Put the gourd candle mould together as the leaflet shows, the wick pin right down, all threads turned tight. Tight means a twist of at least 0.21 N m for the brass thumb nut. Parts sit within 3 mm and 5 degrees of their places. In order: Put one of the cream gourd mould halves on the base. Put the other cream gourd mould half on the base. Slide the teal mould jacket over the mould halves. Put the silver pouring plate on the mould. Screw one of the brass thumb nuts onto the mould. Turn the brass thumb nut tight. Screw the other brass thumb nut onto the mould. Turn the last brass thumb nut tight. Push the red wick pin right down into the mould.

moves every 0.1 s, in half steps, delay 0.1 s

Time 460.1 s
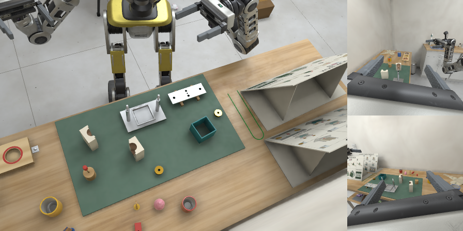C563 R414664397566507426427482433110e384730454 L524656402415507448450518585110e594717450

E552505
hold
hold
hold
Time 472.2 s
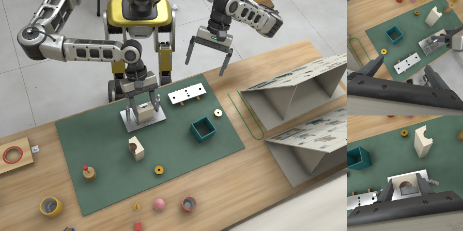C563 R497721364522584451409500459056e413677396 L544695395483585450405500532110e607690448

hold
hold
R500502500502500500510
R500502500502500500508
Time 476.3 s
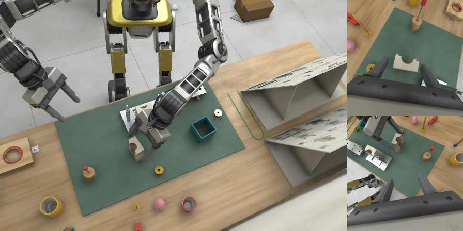C563 R442695349548585480462500408064e379674416 L490724333452581466442500581084e553694412

L502500500500500500460
L502500500500500500460
L502500500500500500460
L500500500500500500490
L500500500500500500490
L500500500500500500490
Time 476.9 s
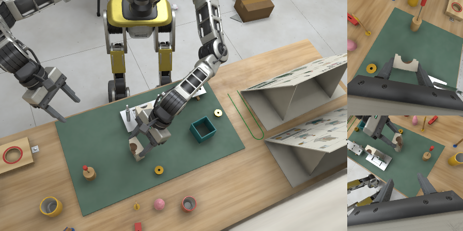C563 R442695349548585480462500408064e379674416 L491724333452581466442500581056e553694412

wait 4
L500494500
L500486500500498500500
L500464502500496500500
L499442508500492500500
L500422518500482500500
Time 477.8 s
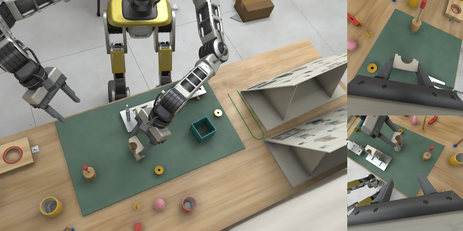C563 R442695348548585480462500408064e379674416 L491719333453581465440500580056e554691411

L500414530500468500500e520480500
Re498494504 L501414544500454500500
L502420553500446500500
L501430559500442500500
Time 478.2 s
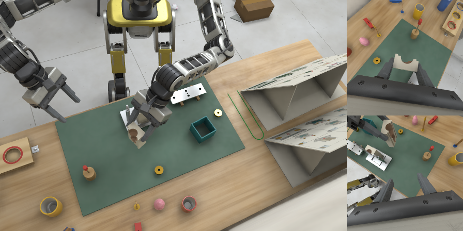C563 R442695348548585480462500408064e379673416 L491701340464581454421500561056e558686411

L503442561500438500500
L503454563502436500500
L503464563502438500500
L502476565502438500500e479450493
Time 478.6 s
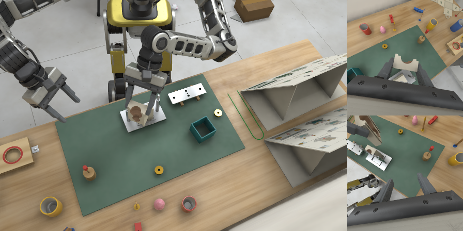C563 R442695349548585480462500408064e379673416 L491689353488581443402500521056e555680409

L502488567500438500500e480434496
L504502565500438500500e482436500
L503518559502444500500e476450501
L503542545502456500500e482472502
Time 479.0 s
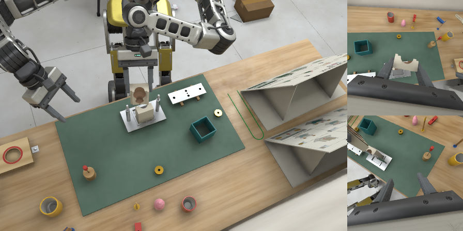C563 R442695349548585480462500408064e379674416 L492688367514581442403500476056e551667409

L500558532502470500500e492482501
L500578518502484500500e504492500
L499584506e508490501
L500582502e508486503
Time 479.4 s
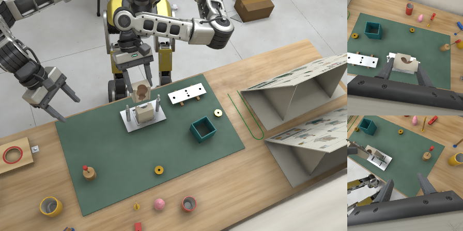C563 R442695349548585480462500408064e379673416 L492701373525581447409500458056e550665409

L500568502e502482504
L500550500e500494502
L500534500
L500520500
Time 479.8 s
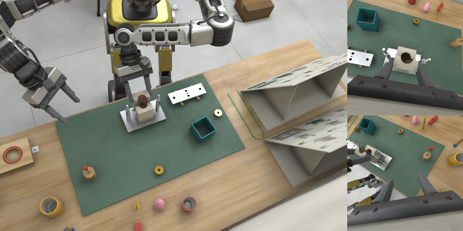C563 R442695349548585480462500408064e379674416 L493715373525581447409500458056e551663410

L500510500
hold
hold
hold
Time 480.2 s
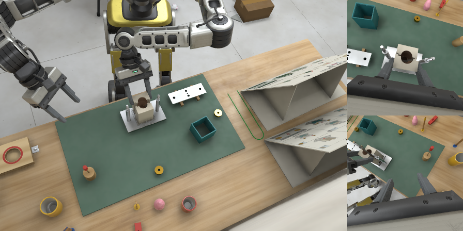C563 R442695349548585480462500408064e379674416 L493717373524581447409500459056e551664409

L500502498498500500500
L502504496496500500500
L503506494496500500500
L503506494
L503506494
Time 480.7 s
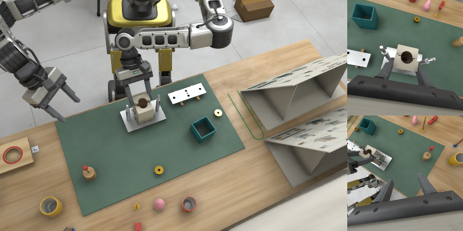C563 R442695349548585480462500408064e379674416 L493718372525580445409500459056e551665409

L502506496
L502508496
L502510496500500500500
L500500500
L502500498
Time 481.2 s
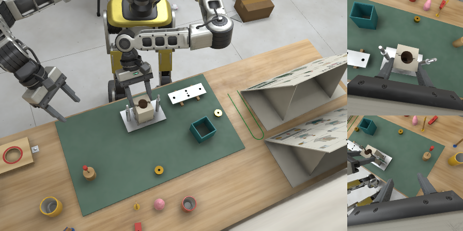C563 R442695349548585480462500408064e379674416 L493719372525581446409500459056e551665409

hold
hold
L500500498
hold
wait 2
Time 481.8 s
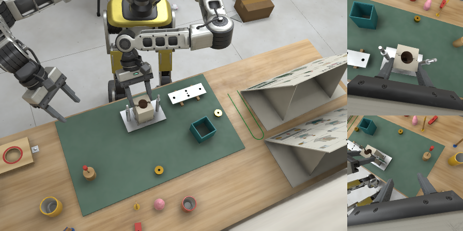C563 R442695349548585480462500408064e379674416 L493719372524581446409500459056e551665409

L502498498
L502494498500500500500
L500492500
L498492502500500500500
L495494505502500500500
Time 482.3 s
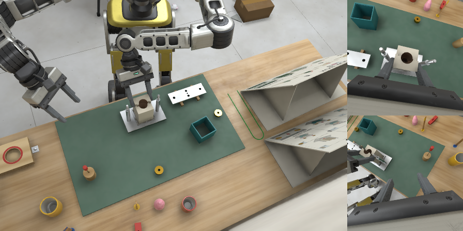C563 R442695348548585480462500408064e379674416 L493718372524581447409500458056e551665409

L497496506
L500500504502500500500
L500500502
hold
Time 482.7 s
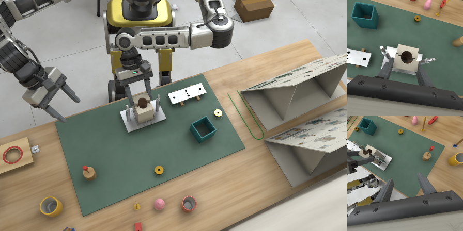C563 R442695349548585480462500408064e379674416 L493717373524582448409500458056e551665409

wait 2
L500502498496500500500
L502504496494500497500
L502504496
L502504496
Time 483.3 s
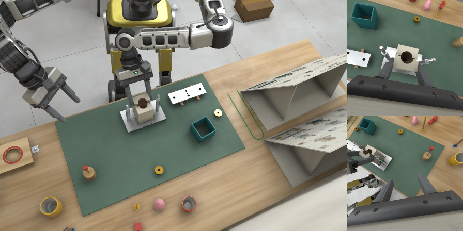C563 R442695349548585480462500408064e379674416 L493718372525580446409500458056e551665409

L500506498
L500508500
L500508500502500502500
L500510500504500502500
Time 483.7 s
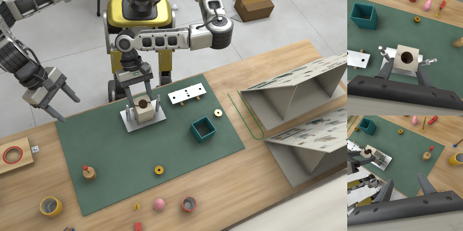C563 R442695349548585480462500408064e379674416 L493719372525580446409500458056e551666409

L500508500
L500506500
L500504502
hold
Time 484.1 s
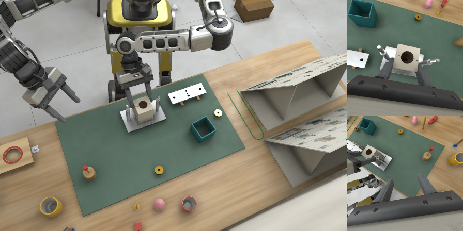C563 R442695349548585480462500408064e379674416 L493721372524581447409500458056e551666409

hold
L500502500502498500510
L500502500502498500508
hold
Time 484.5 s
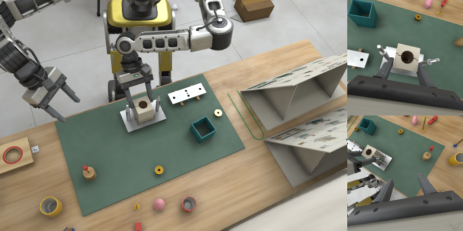C563 R442695349548585480462500408064e379674416 L493721372525581447409500458066e551667409

L500496500
L500492502
L500474502
L500450504
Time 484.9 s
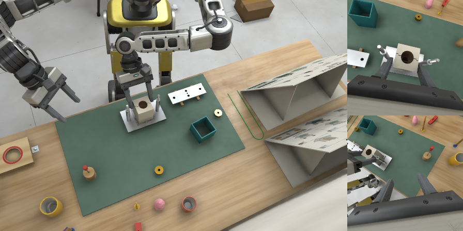C563 R442695349548585480462500408064e379674416 L493720372525581447409500458064e551665409

L508432503
L520424500500500500528
L543432491502498500500
L569450482504494502500
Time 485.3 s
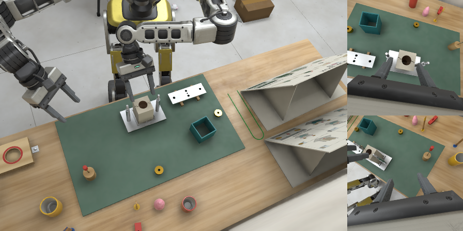C563 R442695349548585480462500408064e379674416 L496705372524581447409500458089e555658411

L590472474504494502500
L600490472504494502500
L600508472506492503500
L598524473506492503500
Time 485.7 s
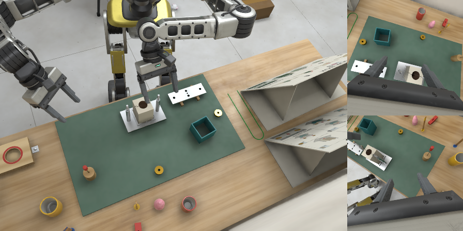C563 R442695349548585480462500408064e379674416 L515700367525584451411499454092e572659416

L596540473504494500500
L591552477504494500500
L583558478504494502500
L575564479504494502500e543528525
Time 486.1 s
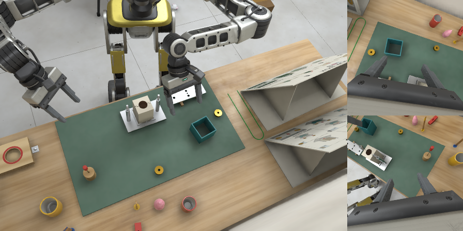C563 R442695349548585480462500408064e379674416 L535709361526586456414500449092e585665422

L560560483
L540550489500498500500
L521534492500498500500
L508518497
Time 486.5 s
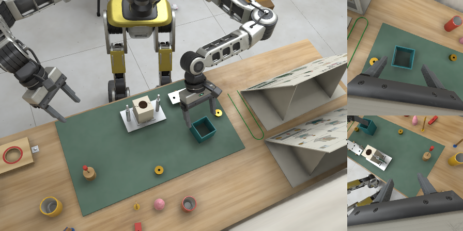C563 R442695349548585480462500408064e379673416 L547721358526587457415500447092e589670425

hold
hold
L500500500
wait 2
L500502498
L500504498
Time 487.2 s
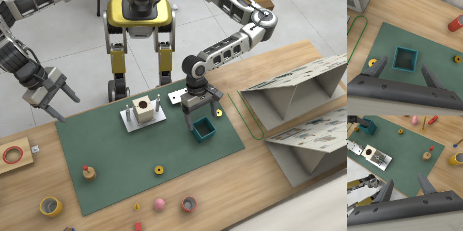C563 R442695349548585480462500408064e379673416 L547722358527586457415500447092e590670425

L500514498
L502526496498500498500
L503532494
L503532494498500500500
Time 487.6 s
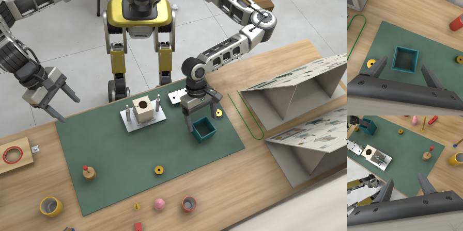C563 R442695349548585480462500408064e379673416 L548726357527586457415500447092e589673425

L502524496
L502514498
L502506500
hold
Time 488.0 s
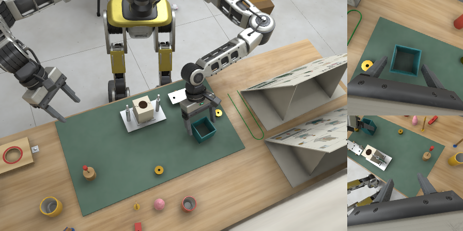C563 R442695349548585480462500408064e379673416 L548731357527586456415500447092e589674425

hold
L500498500500500500460
L500498500500500500460
L500500500500500500460
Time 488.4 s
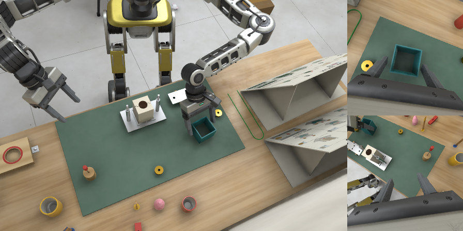C563 R442695349548585480462500408064e379673416 L548731357527586456415500447065e589674425

L500500500500500500490
L500500500500500500490
L500500500500500500490
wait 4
L500496500
L498488500
L492468501
L481450504
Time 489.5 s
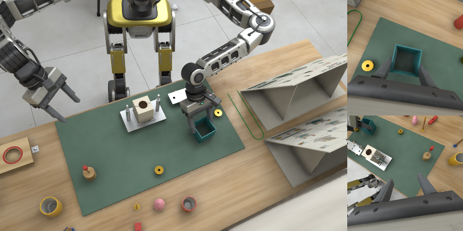C563 R442695349548585480462500408064e379673416 L548729357527586457415500447065e589673425

L465434508500502500500
L448424512500504500500
L434422514500506500500e462454479
L427424518502506500500
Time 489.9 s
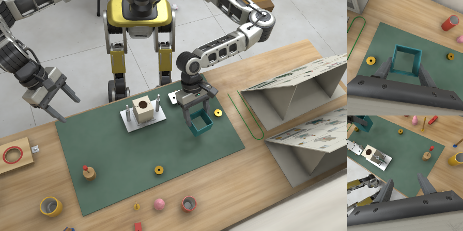C563 R442695349548585480462500408064e379673416 L539715359526586456414500448065e584666422

L421430519502506500500
L415436520502506500500
L409448521500506500500
L405458523500506500500
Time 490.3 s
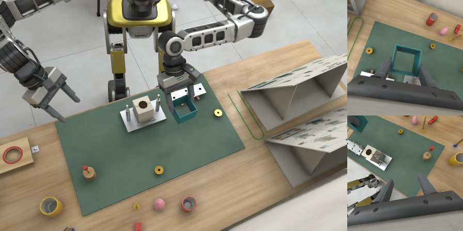C563 R442695349548585480462500408064e379674416 L522700363524586456412500452065e572658417

L402472525500506502500
L404488525502506502500
L417506520502506502500
L436520516500506500500
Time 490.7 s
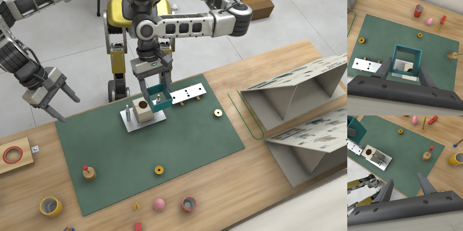C563 R442695349548585480462500408064e379674416 L501695368522587455410500456065e557655412

L461532509
L481540506
L496540502
L500534500
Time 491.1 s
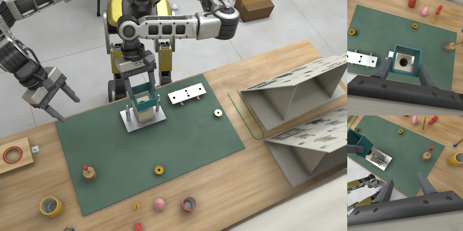C563 R442695349548585480462500408064e379674416 L494702370521587455409500458065e553659411

L500522500
L500510500
hold
hold
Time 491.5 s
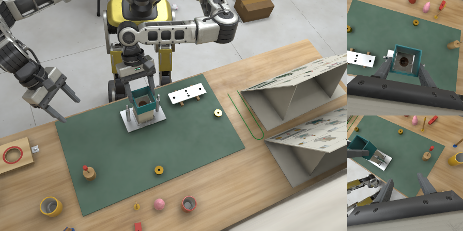C563 R442695349548585480462500408064e379674416 L494706370521587455409500458065e553660410

hold
L500500500
L500502502498500500500
L500506502496500500500
L500508502
L500510500
